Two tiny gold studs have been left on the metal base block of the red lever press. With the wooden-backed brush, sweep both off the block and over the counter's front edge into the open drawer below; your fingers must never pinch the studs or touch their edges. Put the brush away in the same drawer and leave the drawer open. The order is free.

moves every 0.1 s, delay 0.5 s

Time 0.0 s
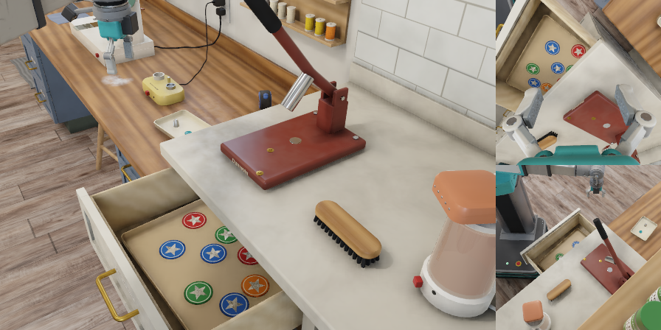C536 R437595468500600500520500598070e428546444

hold
R503500497500498499500
R506500493499495499500
R513500484497491497500
R521499474496485495500
R527499465494479494500
R531498458492476493500
R532497454490474493500
R532496453489474494500
R530495453487474495500
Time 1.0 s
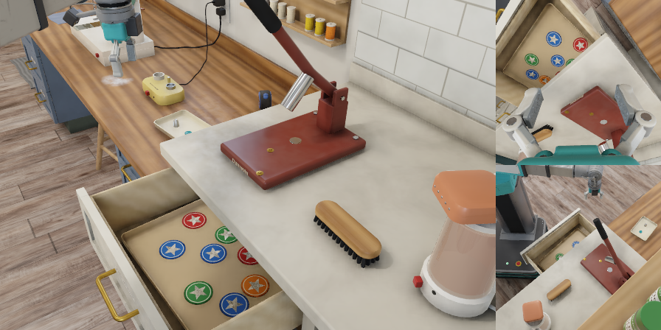C536 R441595463504600497510502600070e429546441

R530495453486475496500
R530494453485476497500
R531493454484476498500
R531492457483476500500
R532491459481477501500
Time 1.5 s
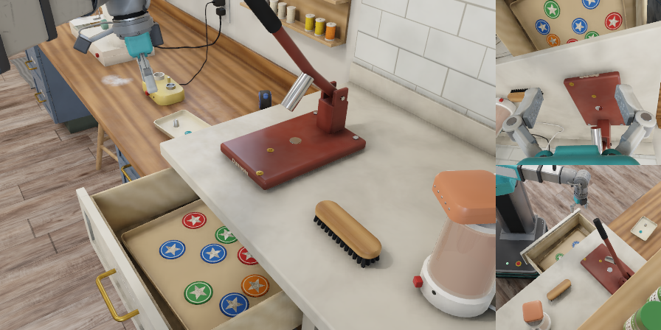C536 R457593439518597486465520592070e436546425

R534490461480478502500
R535490465480479503500
R537489470480480505500
R539488474479481507500
R542487480479482508500
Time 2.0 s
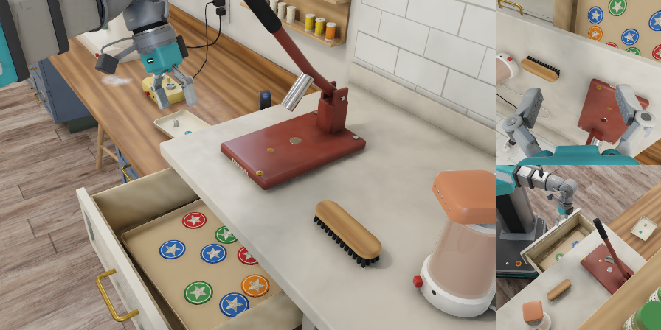C536 R474590414530590470431543558070e444546409

R545487485479482509500
R549487492479483510500
R552486498479484511500
R556486505479485512500
R558486511479486512500
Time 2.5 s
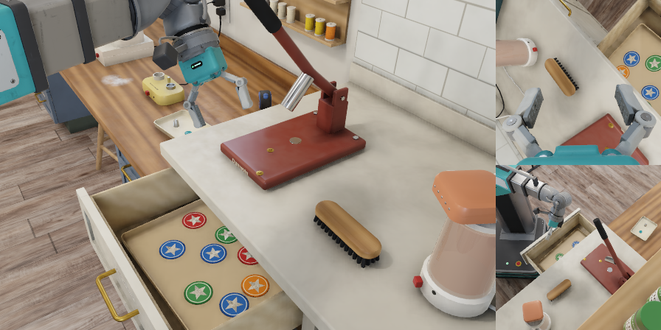C536 R491585398537580453413548515070e457546402

R555487516482488511500
R549489517485490510500
R536492514489493507500
R523494510493496504500
R511497505496498502500
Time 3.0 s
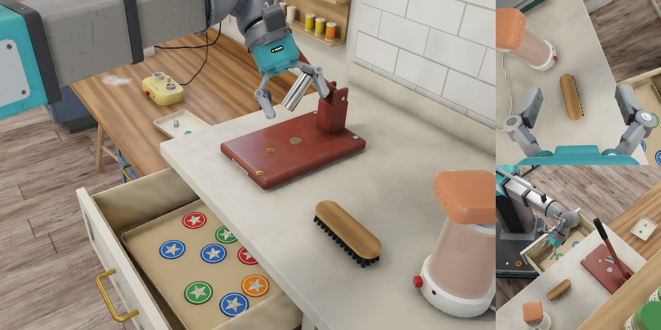C536 R521578395538565435408522468070e481546408

R504499502
R501499500500499500500
hold
hold
R500502500
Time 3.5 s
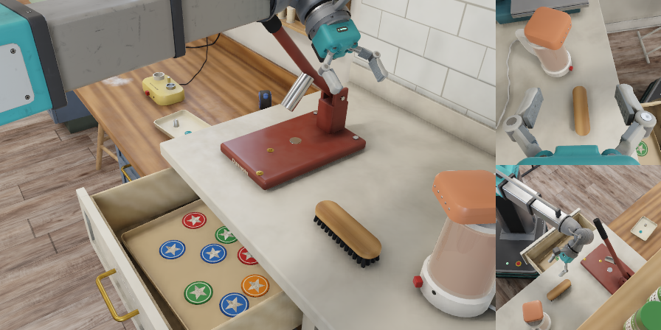C536 R541573402539556427412500453070e503546420

R500505500e500505500
R500509500e500510500
R500514500e500515500
R500519500e500519500
R500524500e500521499
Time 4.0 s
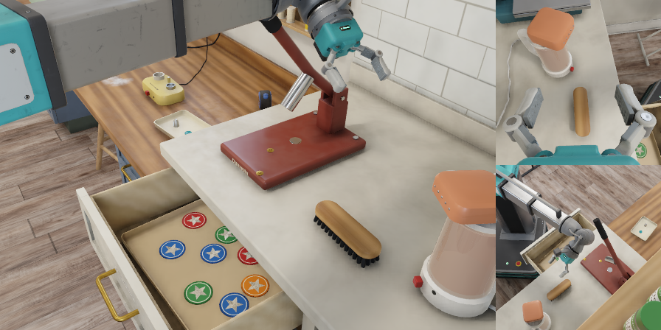C536 R542573402540556427412500452070e504546421

R500527500e501522499
R500528500e501522499
R499527500e500522499
R499526500e500522499
R500525500e500522500
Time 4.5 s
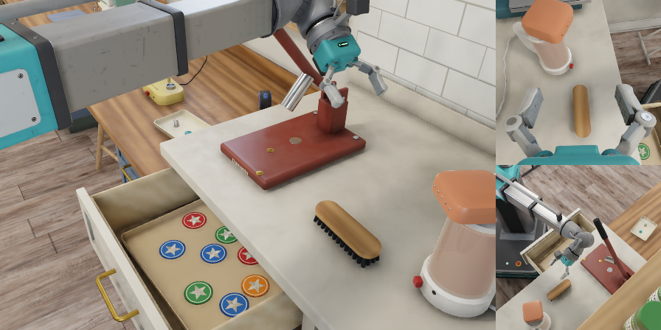C536 R542580402539556427412500452070e504552421

R500525500e501522500
R500525500e501522500
R500525500e500522500
R500525500e500522500
R500526500e501522500
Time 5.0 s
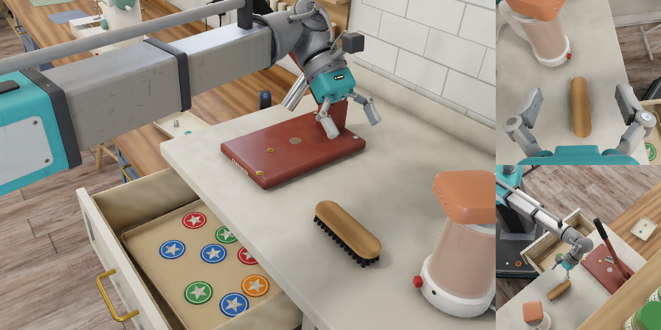C536 R542594402539558428412500452070e504564420

R500526500e500522500
R500525500e500522500
R500525500e500522500
R500526500e500522500
R500526500e500522500
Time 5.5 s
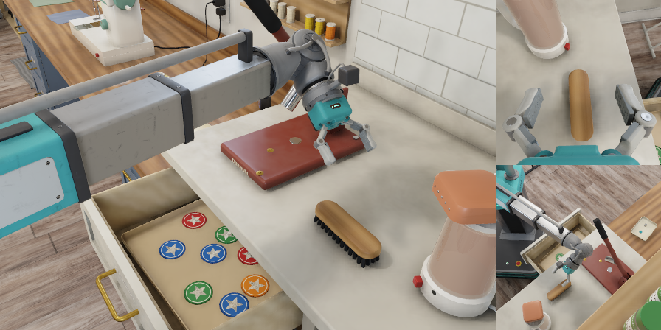C536 R542606402539557428412500452070e504577420

R500525500e500522500
R500525500e500522500
R500525500e500522500
R500523500e500522500
R500520500e499522501
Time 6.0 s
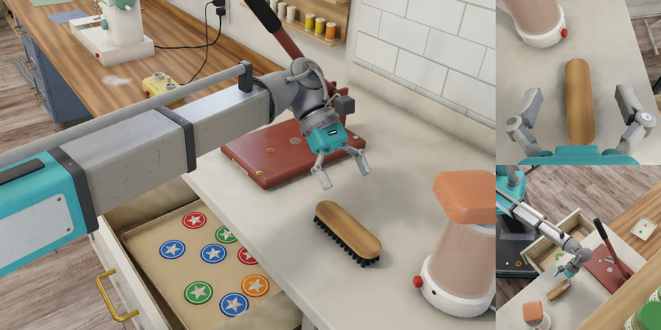C536 R542619402539558428412500452070e504589420

R500514500e499517501
R500508500e500509500
hold
hold
hold
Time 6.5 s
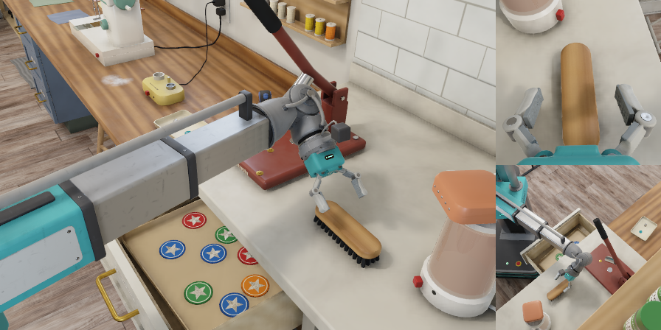C536 R542631402539557428412500452070e504602420

R499504500503500502500
R499509501506499503500
R500514502510498505500
R500518502512498507486
R500515502511498507500
R500511502508498504500
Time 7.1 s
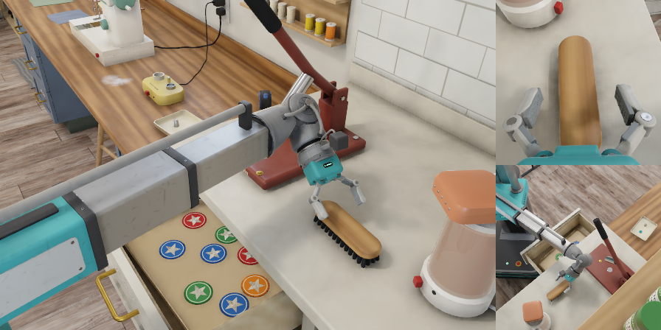C536 R542634402540556427412500452070e504607421

R500506501504499502500
hold
hold
R500499500500500500460
R500500500500500500460
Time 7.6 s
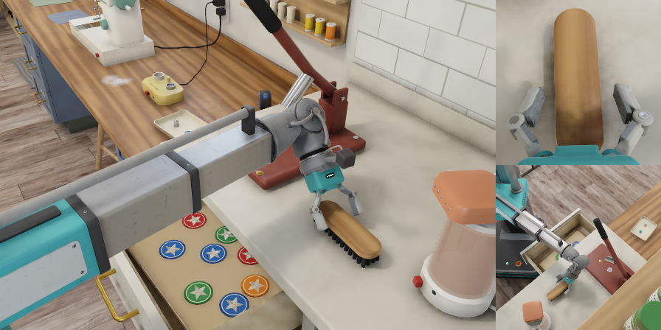C536 R542641403535571439414500450065e505606416

R500500500500500500460
R500499500500500500460
R500499500500500500460
R500499500500500500490
R500499500500500500490
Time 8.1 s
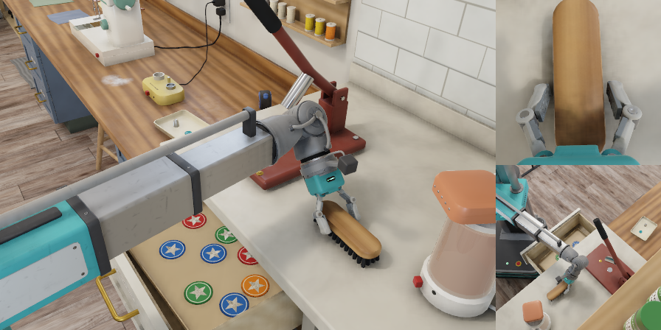C536 R542643403535573442414500449056e505607415

R500499500500500500490
hold
hold
hold
hold
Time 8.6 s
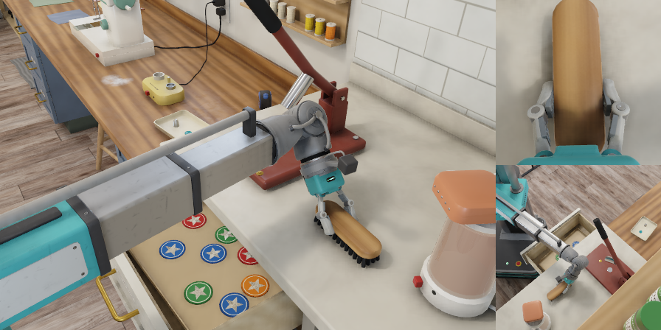C536 R542643403535574442414500449042e505607415

R500497500
R500491500e500491500
R500485500e500485500
R500483500e500483500
R500487500e500487500
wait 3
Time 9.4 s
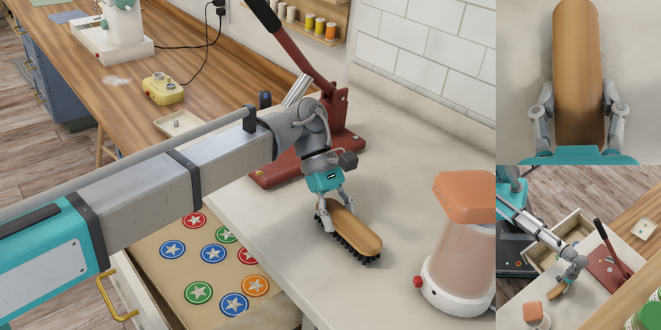C536 R542640403535574442414500449041e505605415

hold
R495496501498500499500
R489492502495499497500
R478489504492498495500
R468488506491497494500
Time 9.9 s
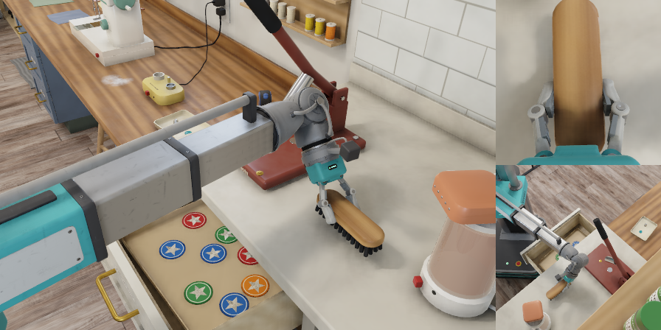C536 R542636403535574442414500449041e505600415

R459491509494496496500
R454496512498495499500
R453499516500495500500
R455500521500495500500
R458500526500496501500
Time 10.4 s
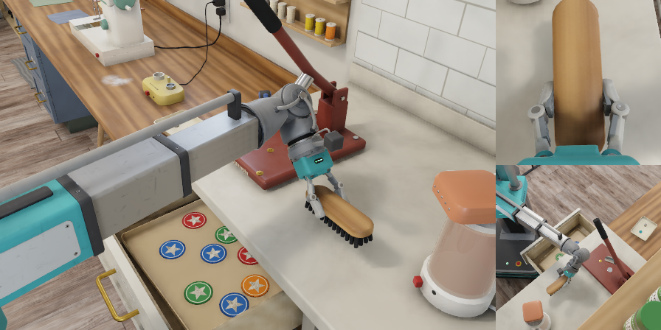C536 R535633404539567437415500447041e499600418

R460500530500496501500
R464500534500496500500
R467500537501496500500
R470501540501497501500
R473500541500497501500
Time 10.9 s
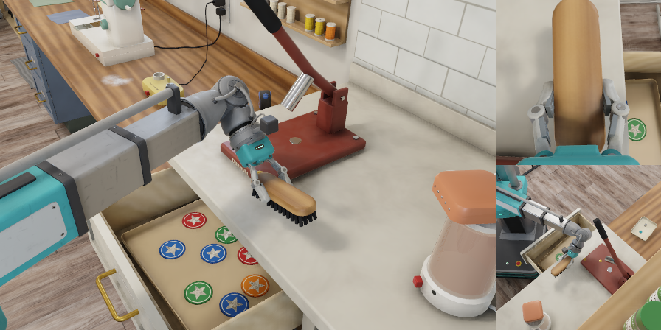C536 R510631413547563438420500439041e474600423

R479500542500497501500
R486500541500497500500
R498500541501497500500
R509501541501497501500
R522501536501497501500
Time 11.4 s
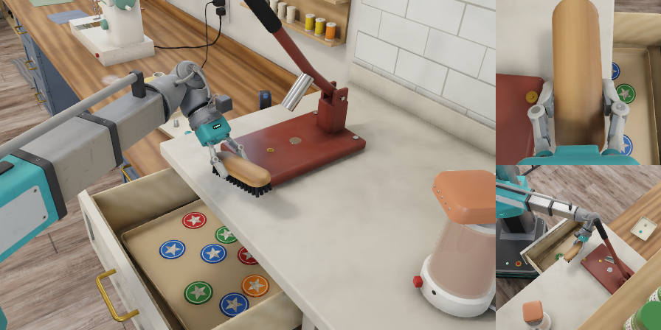C536 R492631433551563442425500434041e456600438

R530500531501497500500
R534500526500497500500
R536500525500497501500
R535500523501497501500
R532500521
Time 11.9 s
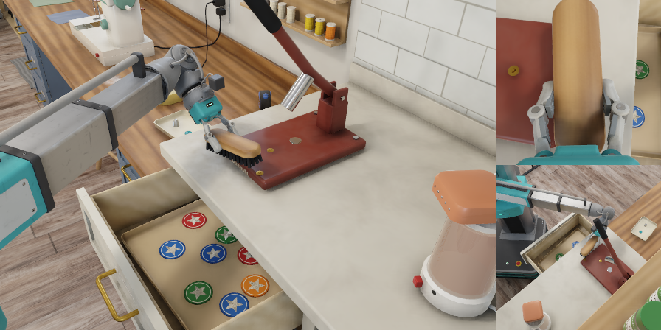C536 R490631455554564445429500430041e451600458

R523500515500498500500
R514501510
R506500504
hold
hold
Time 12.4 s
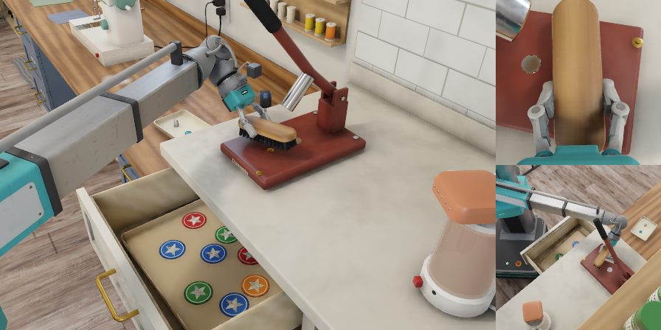C536 R509632469556565448432500426041e467600472

hold
R499504500502500502500
R498508500505500504500
R499509499506500506500
R499509499505501506500
R497506495503503504500
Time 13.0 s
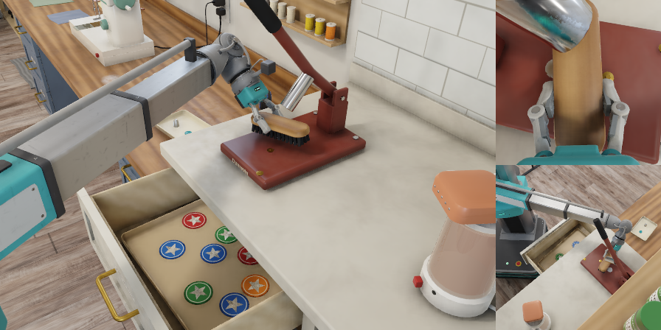C536 R514632473557565449433500425041e474600476

R493502489501505501500
R490499483500509500500
R488499479500511500500
R488500477500512500500
R486500476500512500500
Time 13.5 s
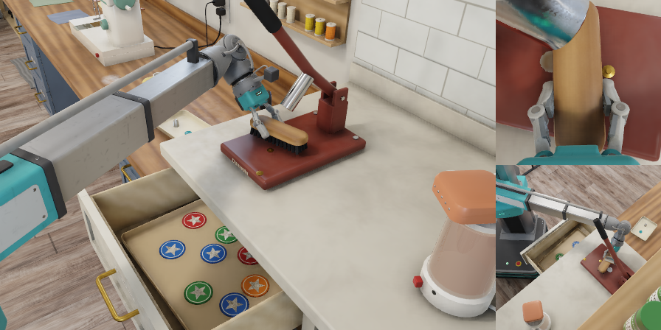C536 R514635473551573454433500426041e476600473

R484500479500509500500
R481499482500505500500
R479499484
R479500484
R483500482
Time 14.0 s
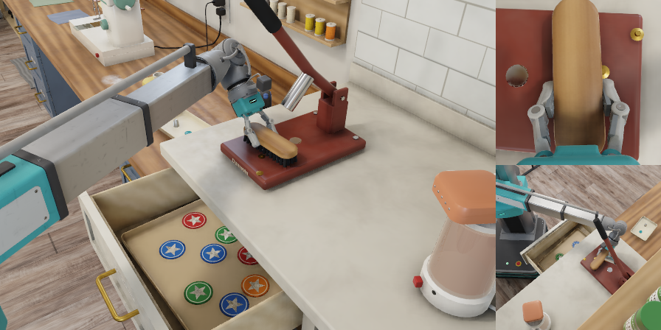C536 R509636463542574447422500438041e475600468

R487499478
R492499474
R496500473
R498500478
R498499485
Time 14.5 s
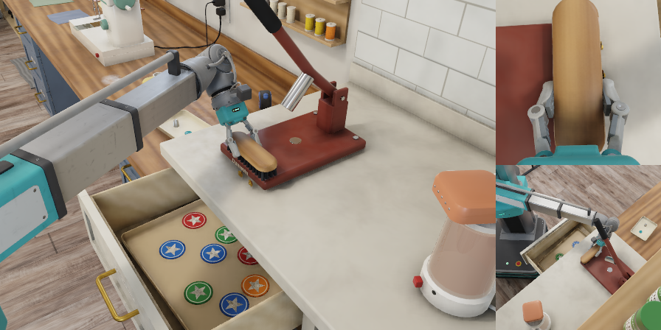C536 R499636454538574444417501445041e467600459

R499499492
hold
hold
hold
R500500500
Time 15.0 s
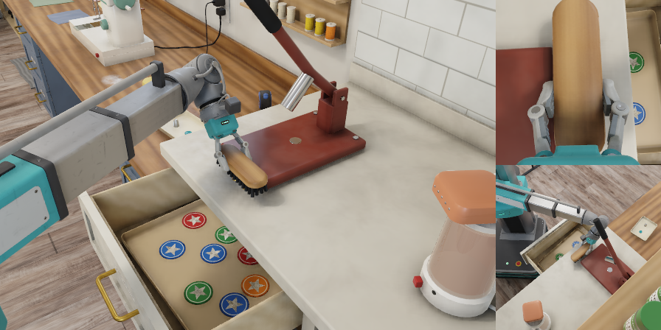C536 R494636441537574444417501445041e462600446

R500505500e501505501
R500512500e501512501
R500516500e501517501
R500514500e501515501
R500508500e501508501
hold
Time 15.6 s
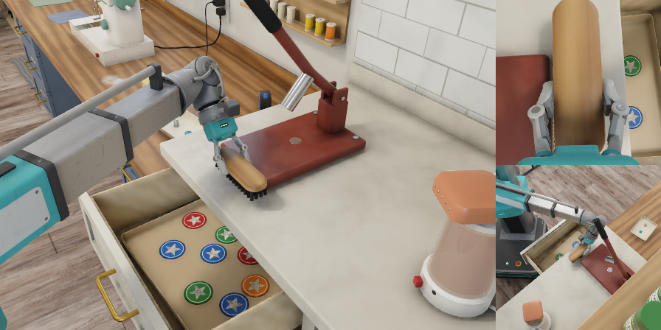C536 R494636438537574444417500445041e462600445

hold
R495502497
R490502493
R484501489
R481501487
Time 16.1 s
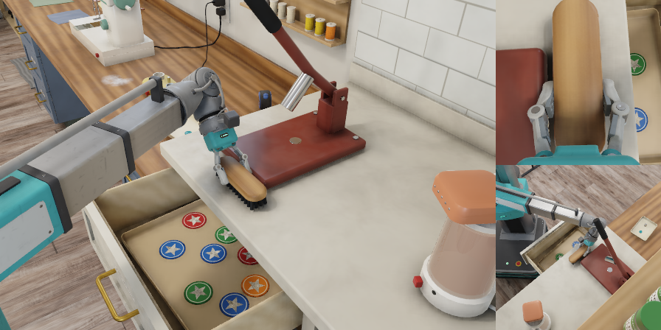C536 R494642438538573444416501445041e462606445

R480501486
R481500486500500501500
R481500486
R480500486
R480500486500499500500
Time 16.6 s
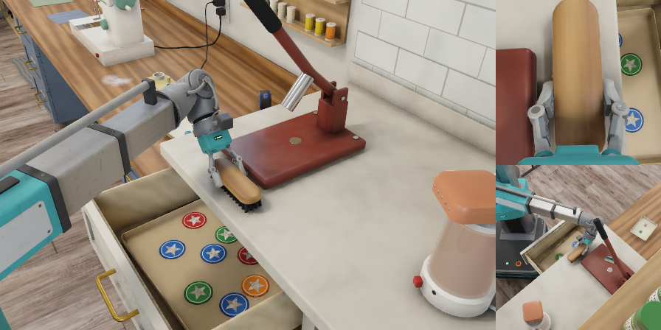C536 R491642437539573444417502445041e458606442

R481500487
R482503487502500502500
R481507487505500504500
R479512487509500506500
R478514487512500508500
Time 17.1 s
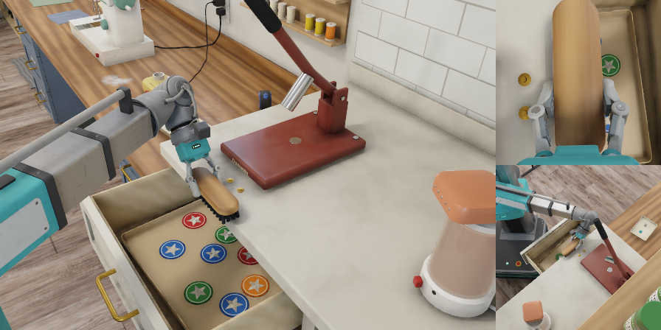C536 R479642429538574444417500445041e449606434

R482512489511500508500
R488509492508500506500
R494504497
R498501499501500501500
hold
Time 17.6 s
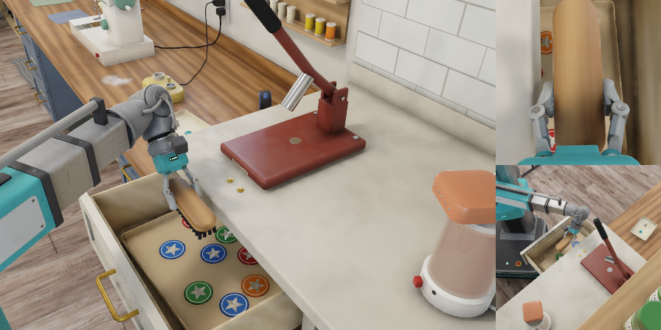C536 R468645422534580450417500444041e440606424

hold
hold
R500499500
R500498500
hold
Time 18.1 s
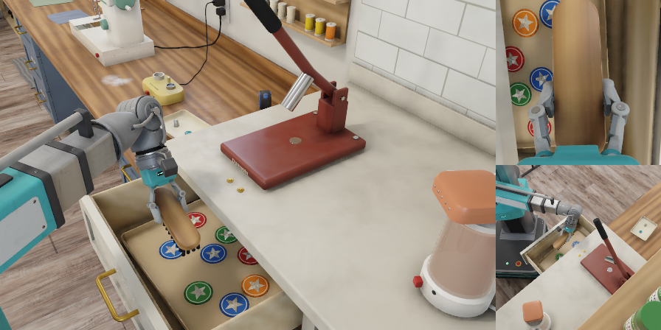C536 R463649418527588460417500444041e437606415

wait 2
R503497501497500500500
R506494503493499499500
R511489505489498496500
R514485507486497494500
R516481508484497493500
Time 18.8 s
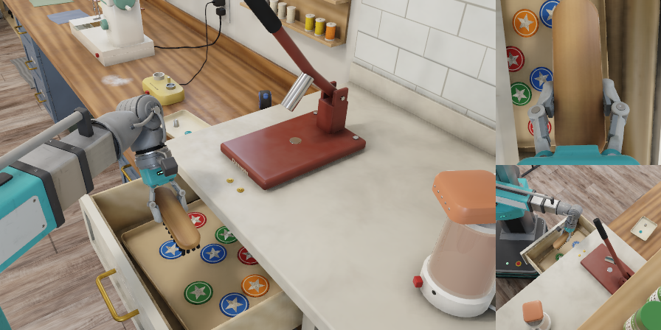C536 R463649418527588460417500444041e438606415

R517480510484496493500
R523484514488497495500
R529491519492498498500
R533496522495499501500
R533498523497500502500
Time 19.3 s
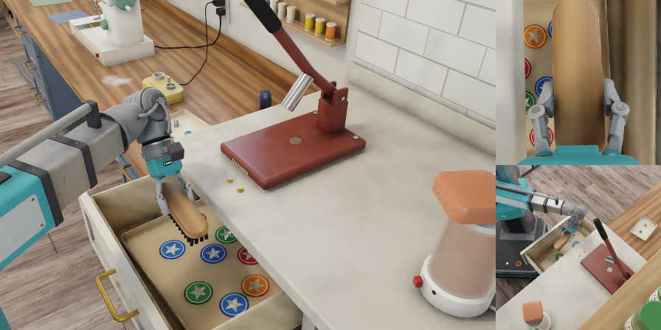C536 R467645420532579448419495442041e440606423

R532499521
R529500519
R521502515501500501500
R513505509503500503500
R505508504505500504500
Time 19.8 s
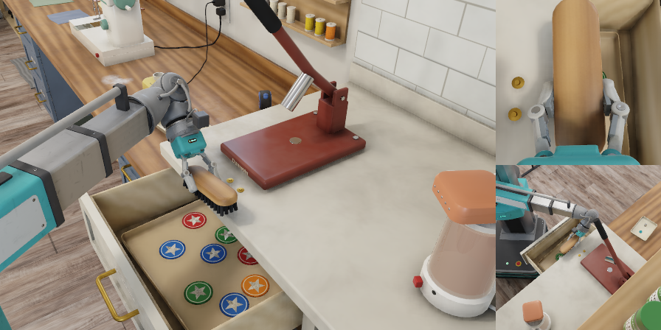C536 R481638429539566436421488440041e449606438

R500509502506501504500
R499506501504501503500
hold
hold
hold
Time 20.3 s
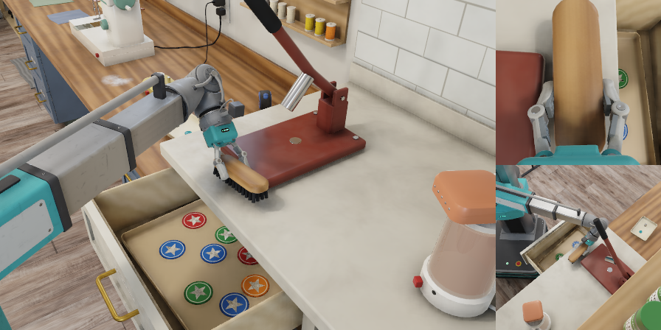C536 R494639437536568436421486440041e463606447

hold
R500501500
R500502500
hold
hold
hold
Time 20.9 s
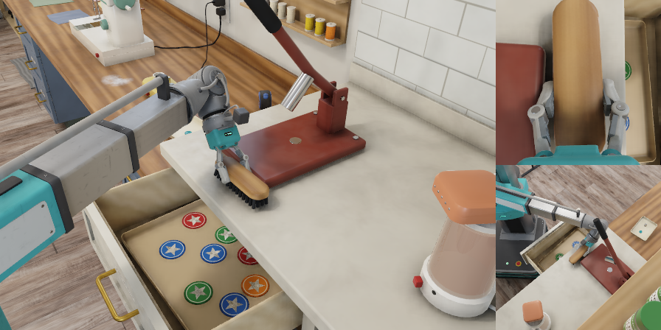C536 R494641438533573440421486440041e465606446

hold
hold
hold
hold
hold
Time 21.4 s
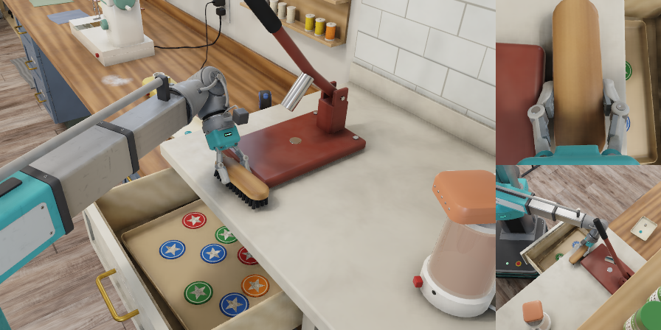C536 R494642438533572440421486440041e465606446

hold
R496501496
R491501493
R485500489
R481501487
R480501486
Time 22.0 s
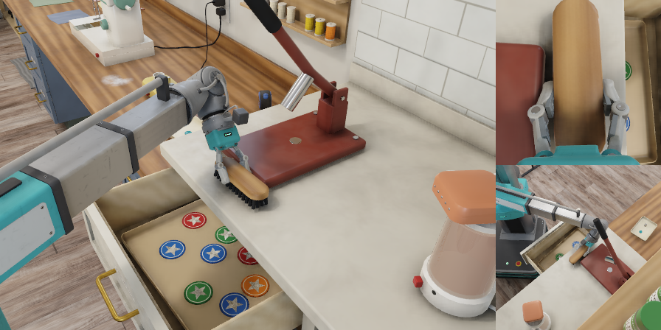C536 R494642438533572439421486440041e465606446

R480501486
R480501486
R479501485
R480501485501500501500
R480502486502500500500
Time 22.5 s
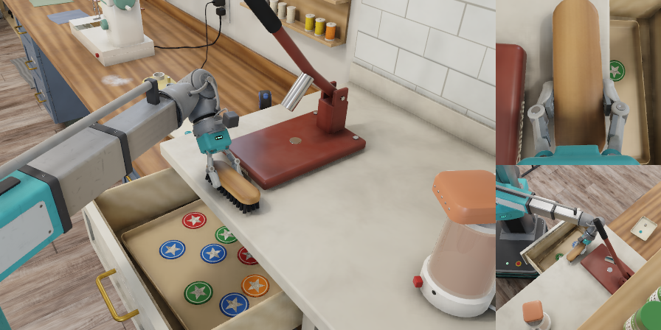C536 R489642434533572440421487440041e459606442

R481505487505502500500
R480509487510503501500
R479512486514504502500
R478514486516504503500
R482512488513503503500
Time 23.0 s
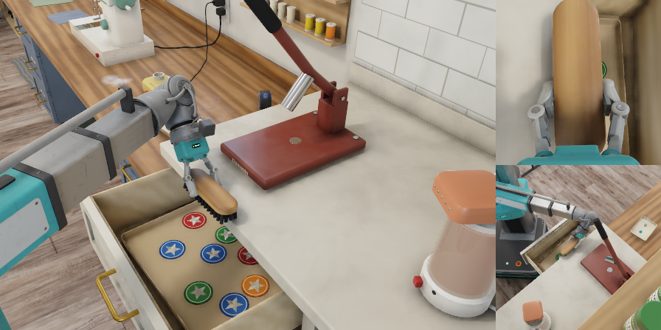C536 R478642427533573440421487440041e449606434

R487508492509502502500
R494503497505501501500
R498501499
hold
hold
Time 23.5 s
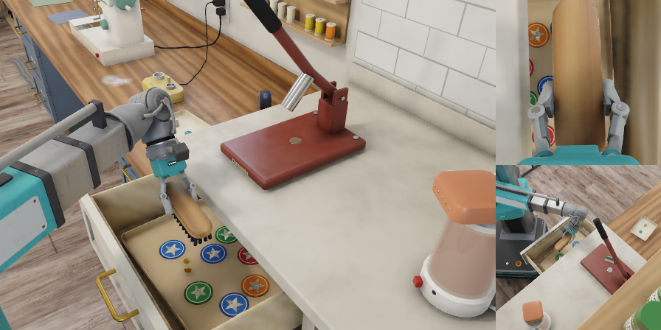C536 R468646421530582451418495442041e440606420

R503499496
R506499491
R511500482
R516500476
R518499472
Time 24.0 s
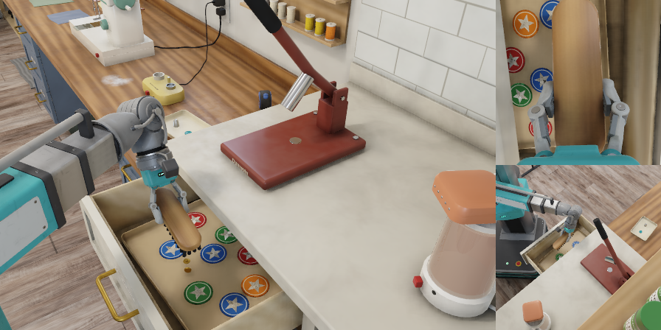C536 R463649418527588461417500444041e438606415

R517499473
R513499480
R508499488
R503499495
hold
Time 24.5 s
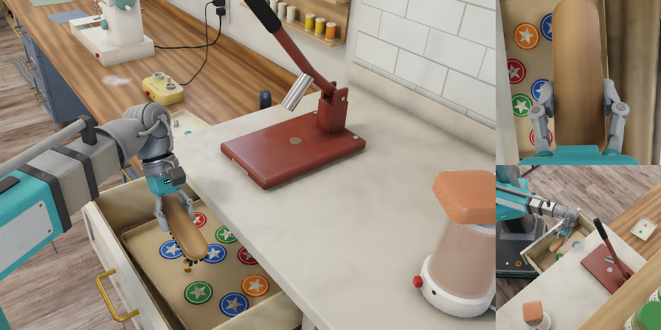C536 R468649411527588461417500444041e442606408

hold
hold
R500501500
R500506500e500506500
R500513500e500513500
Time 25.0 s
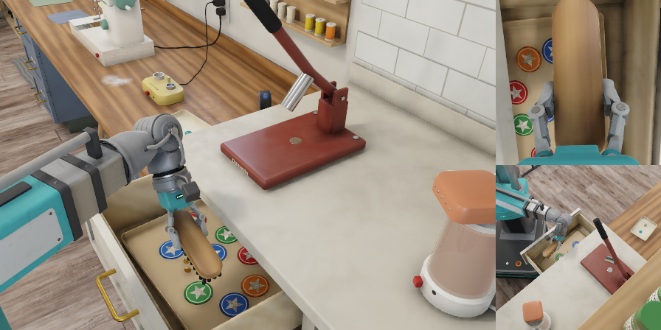C536 R474649401527588461417500444041e446606400

R500519500e500519500
R500524500e501521499
R500529500e502522498
R500529500e501522498
R500526500e500522499
R500527500e500522500
R500527500e500522500
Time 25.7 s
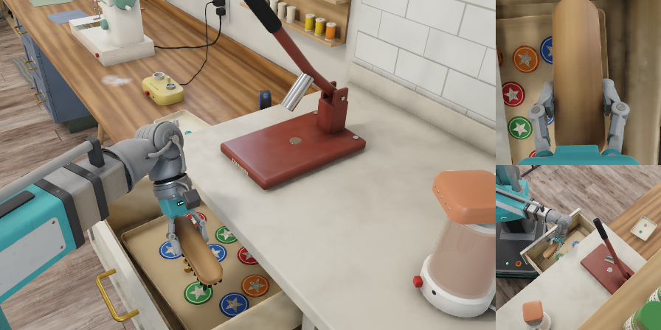C536 R474654401527588461417500444041e446611400

R500526500e500522500
R500527500e500522500
R500527500e500522500
R500526500e500522500
R500525500e500522501
